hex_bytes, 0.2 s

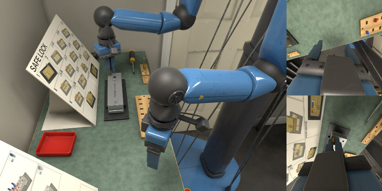R -134 485 707, 0 100 0, 81 0 58, 11. L 50 461 294, 0 100 0, 37 0 93, 75. Base. Camera 575, 1 67 74, 100 -2 0

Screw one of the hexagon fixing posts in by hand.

8008008007FF803D1EFFF800800800800800800331800800800
